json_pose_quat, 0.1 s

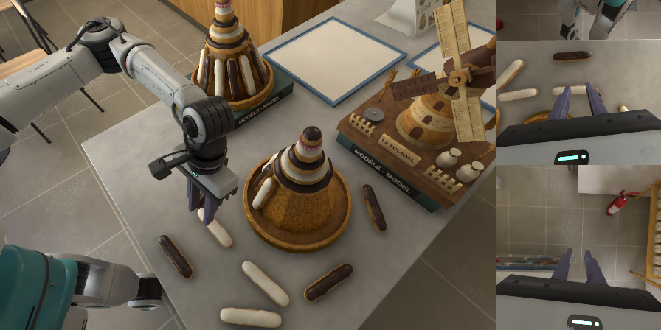R 503 -364 315, 13 -22 -97, -87 -50 0, 32. L 396 215 78, -23 -17 -96, -69 72 4, 37. Base. Camera 514 -5 608, -1 54 -84, 100 -5 -5
{"right": {"position": [0.503, -0.364, 0.315], "rotation": [0.065, 0.858, -0.496, 0.113], "gripper": 0.032}, "left": {"position": [0.396, 0.215, 0.078], "rotation": [0.142, 0.372, -0.917, 0.036], "gripper": 0.037}, "base": [0.000, 0.000, 0.000]}

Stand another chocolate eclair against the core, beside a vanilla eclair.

{"right": {"position": [0.503, -0.364, 0.314]}, "left": {"position": [0.382, 0.198, 0.079], "rotation": [0.175, 0.221, -0.959, 0.023]}}
